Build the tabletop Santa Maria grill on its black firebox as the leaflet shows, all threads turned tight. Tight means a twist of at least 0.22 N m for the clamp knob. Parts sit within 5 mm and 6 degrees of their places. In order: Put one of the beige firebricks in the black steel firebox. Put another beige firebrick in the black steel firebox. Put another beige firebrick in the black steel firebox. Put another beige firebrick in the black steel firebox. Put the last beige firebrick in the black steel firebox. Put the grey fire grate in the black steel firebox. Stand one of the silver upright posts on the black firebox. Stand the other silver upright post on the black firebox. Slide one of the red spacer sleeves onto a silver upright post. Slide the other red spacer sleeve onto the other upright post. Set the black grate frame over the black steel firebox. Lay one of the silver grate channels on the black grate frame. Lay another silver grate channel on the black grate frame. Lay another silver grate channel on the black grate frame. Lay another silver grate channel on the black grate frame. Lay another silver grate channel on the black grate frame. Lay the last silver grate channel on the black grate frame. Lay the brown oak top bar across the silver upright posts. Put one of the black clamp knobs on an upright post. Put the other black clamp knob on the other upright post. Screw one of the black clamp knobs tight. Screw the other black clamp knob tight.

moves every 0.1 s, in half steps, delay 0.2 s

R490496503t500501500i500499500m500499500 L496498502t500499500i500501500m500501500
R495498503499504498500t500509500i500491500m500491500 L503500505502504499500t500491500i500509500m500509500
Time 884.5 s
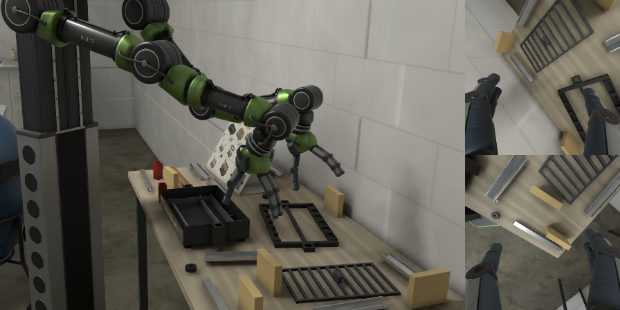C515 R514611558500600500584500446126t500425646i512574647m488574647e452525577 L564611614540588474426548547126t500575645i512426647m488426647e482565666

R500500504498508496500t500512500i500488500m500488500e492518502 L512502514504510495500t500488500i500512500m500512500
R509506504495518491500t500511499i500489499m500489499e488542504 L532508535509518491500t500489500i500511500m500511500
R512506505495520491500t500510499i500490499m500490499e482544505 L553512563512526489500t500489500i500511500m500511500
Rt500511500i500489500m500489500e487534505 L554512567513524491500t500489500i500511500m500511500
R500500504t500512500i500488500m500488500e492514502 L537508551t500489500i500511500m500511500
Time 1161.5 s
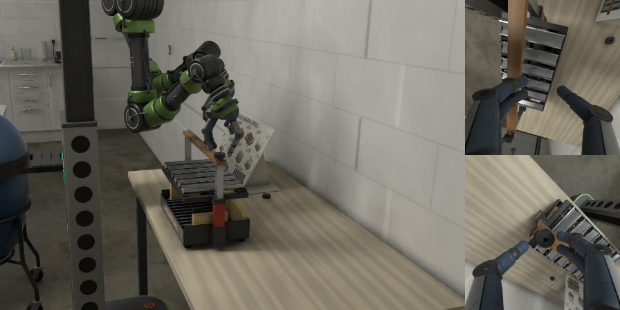C515 R495591629495600503409495542046t500468645i512531647m488531646e427581684 L490588699490599489589513543045t500532646i512470646m488470646e425566752

R554510583513450507500 L512504642504492503500
R554528605513450507500 L512508642504490503500
R555540620512450505500 L510514643504488503500
R555548629513450504500 L510518641504486503500
R554552632513450503500 L508524638504486503500
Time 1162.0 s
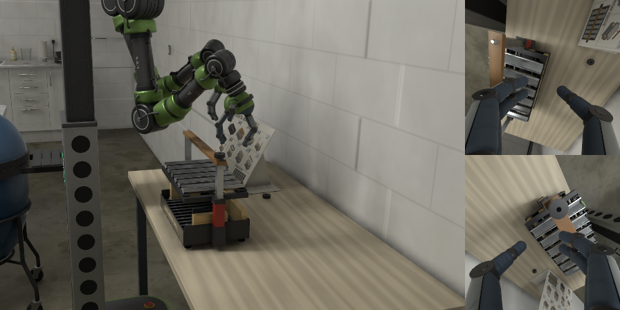C515 R505590642489599507402488513051t500465645i512534647m488533646e434581680 L493588725489599489586514548045t500532646i512470646m488470646e423572766

R552554633513450503500 L507534627504486503500
R554556632512450501500 L507542609504486503500
R554556632512450501500 L504544579504488503500
R556556631512448501500 L501540549
R554558632511448499500 L498528523
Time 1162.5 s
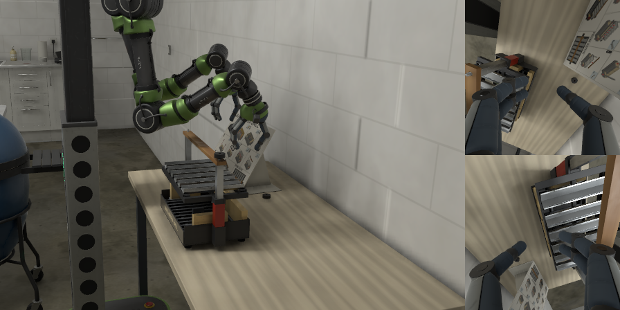C515 R516600667483598510403486479051t500465645i512534647m488533646e434581682 L495594750488599490581515556045t500532646i512470646m488470646e418576777

R553558630510448497500 L497516511
R553560630509448495500
R551562631509448495500
R551564631508448494500
R549568630507448492500
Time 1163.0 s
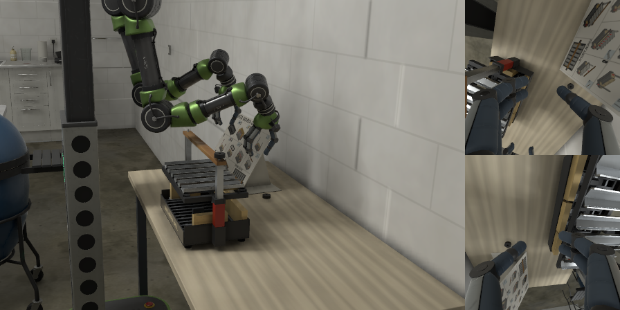C515 R526612691480597509416488447051t500465645i512534647m488533646e439580684 L495599754488599491580515558045t500532646i512470646m488470646e416577779

R548570628506450490500
R545574627505450488500
R542578625504450487500
R538582622503450485500
R532590619503450483500
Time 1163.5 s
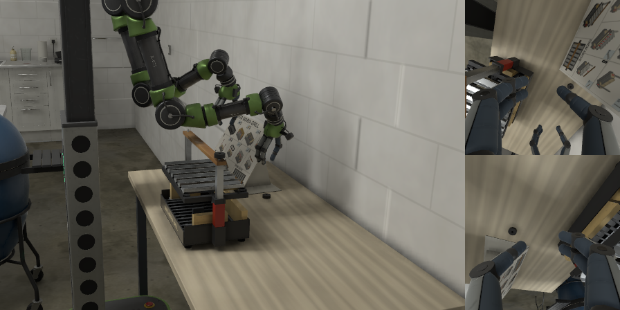C515 R536625716481598506439493421051t500465645i512534647m488533646e449578688 L495599754488599491580515558045t500532646i512470646m488470646e416577779

R525596615503450483500
R516604606500450482500
R506608596499450480500
R493610578499454480500
R482606557500460482500
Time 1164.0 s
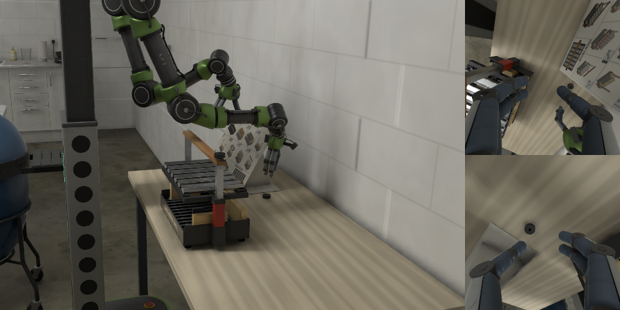C515 R542644738489599502468498405051t500465645i512534647m488533646e459575695 L495599754488599491580515558045t500532646i512470646m488470646e416577779

R475588535499470485500
R478566518501478488500
R482540509
hold
hold
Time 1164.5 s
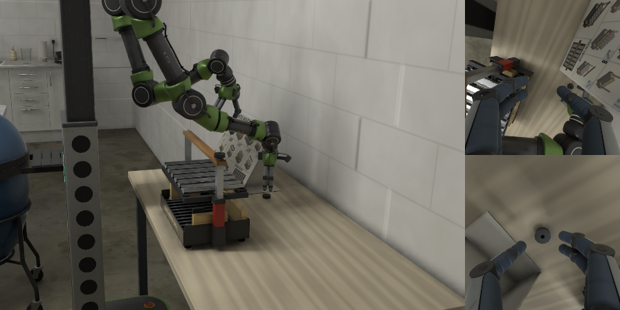C515 R539662747499600499491499400051t500465645i512534647m488533646e463572701 L495599754488599491580515558045t500532646i512470646m488470646e416577779

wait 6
L497498499
hold
hold
R497508499 L497500499
R498520496t500504500i500496500m500497500
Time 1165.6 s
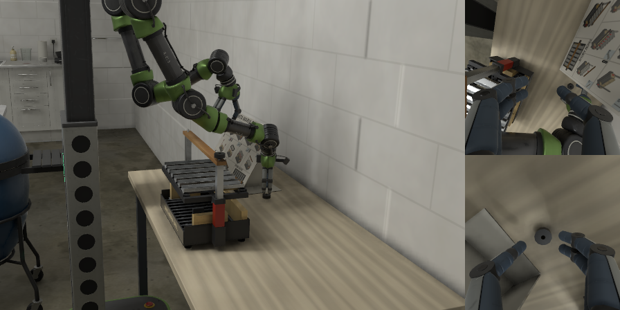C515 R538663747500600500492500400051t500465645i512534647m488533646e463572701 L495599754488599491580515558045t500532646i512470646m488470646e416577779

R498532496t500508499i500493499m500494500
R499538498t500503500i500497500m500498500
R497536499t500505499i500495499m500496500
R497530499t500515496i500488497m500488498
Rt500504500i500497500m500497500
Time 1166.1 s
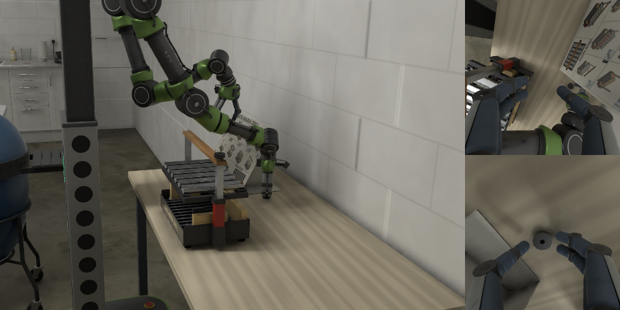C515 R539668747500600500492500400042t500470645i512529646m488530646e466571702 L495599754488599491580515558045t500532646i512470646m488470646e416577779

Rt500496502i500503501m500502501
R496502500t500491503i500506502
Rt500502501i500497501m500497501
hold
Rm500495500
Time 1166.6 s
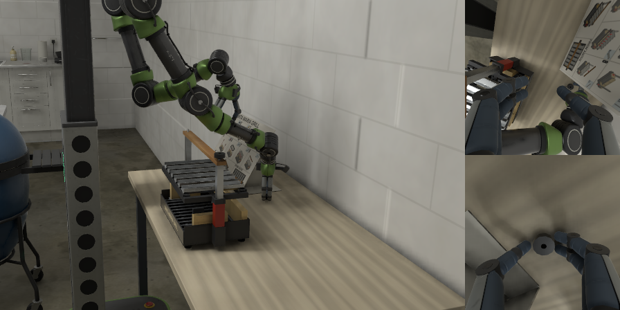C515 R539671747500600500492500400037t500472646i512527647m488527647e469569703 L495599754488599491580515558045t500532646i512470646m488470646e416577779

Rt500505500i500494500m500494500
Rt500501500i500499500m500499500
Rt500513495i500489496m500490496
Rt500525488i500480492m500480492
Rt500531484i500475490m500475490
Rt500530484i500475489m500475490
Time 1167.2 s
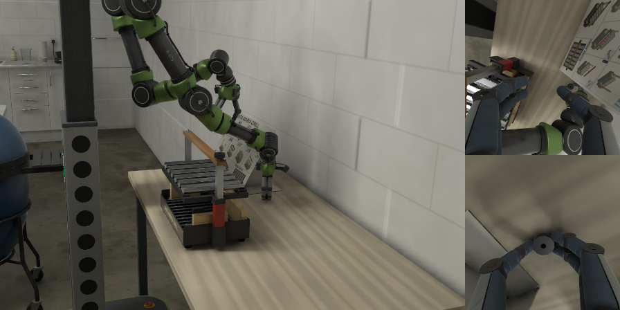C515 R538671747500600500492500400025t500479645i512521647m488522647e469569703 L495599754488599491580515558045t500532646i512470646m488470646e416577779

Rt500530484i500473488m500473489
hold
hold
R498488501 L491498509499496494500
R500474500 L482498518497494490500
R501448497498500501500 L466500542494490483500
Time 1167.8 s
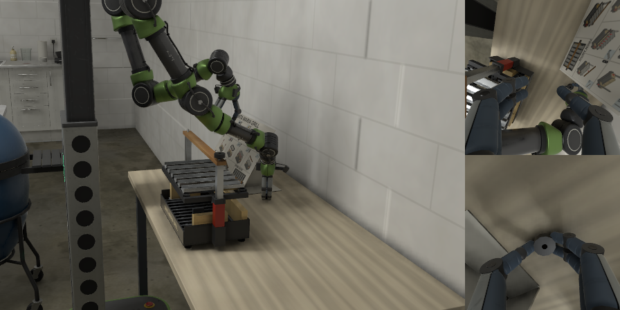C515 R538671747500600500492500400022t500482643i512520646m488521646e469569703 L495599754488599491580515558045t500532646i512470646m488470646e416577779

R505424493494498501500 L448504565491490478500
R510396484489498501500 L435510583489492474500
R515376477483498502500 L427518589490496471500
R515360477482500500500 L432526587493502472500
R510354479480502501500 L442532575496504475500
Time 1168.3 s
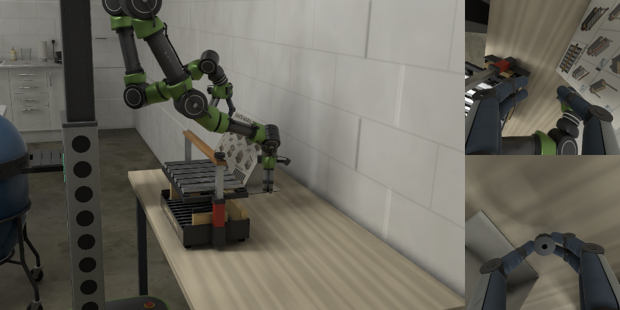C515 R539662746500600498493498400022t500482643i512520646m488521646e464572701 L490600762499599486578509562045t500532646i512470646m488470646e403580785

R502350490484502499500 L457530556498506479500
R493350499487502500500 L472526537499506485500
R483350511488502499500 L483516520
R478352523491502500500
R474356536493502499500
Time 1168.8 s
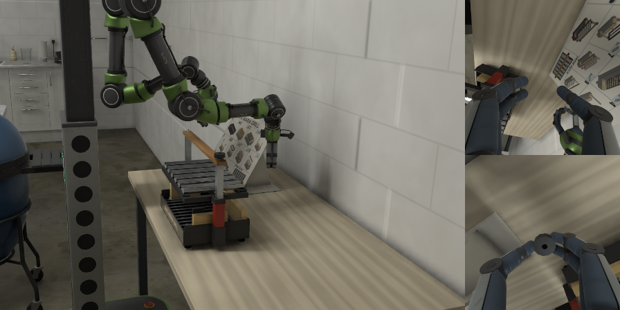C515 R541635743500599487493487401022t500482643i512520646m488521646e460574700 L480605775514597483580499560045t500532646i512470646m488470646e379581793

R475360547
R480366562497502499500
R490372577
R505382592
R515396604
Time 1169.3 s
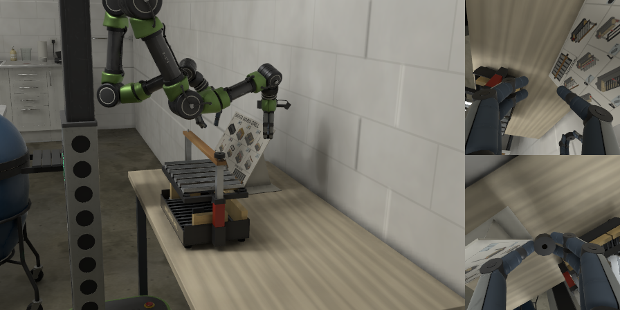C515 R537607750500599483491483402022t500482643i512520646m488521646e461573704 L479606777515597482581498559045t500532646i512470646m488470646e376581793

R527410614502500499500
R534424622504498498500t500529485m500473488
R537436629506498499500
R537446634508496498500
R530462637513494500500
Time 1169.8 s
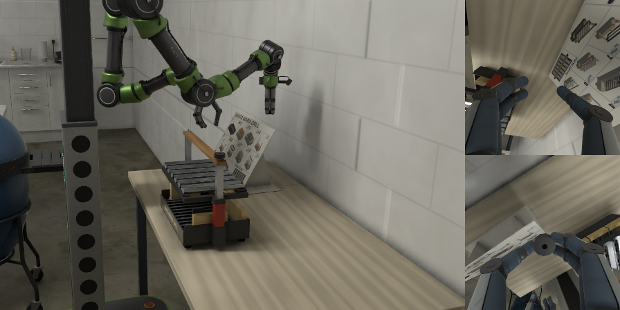C515 R541588769501599483491483402022t500482643i512520646m488521646e472563717 L479606777515597482581498559045t500532646i512470646m488470646e376581793

R519478638518490500500
R499498624522484500500
R479514603525480501500
R469522570525480501500
R467522541521484501500
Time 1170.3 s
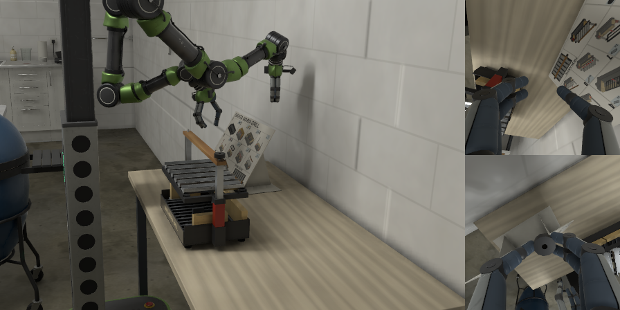C515 R546581796501600491496491401022t500482643i512520646m488521646e480549731 L479606777515597482581498559045t500532646i512470646m488470646e376580793

R476514519
hold
hold
hold
hold
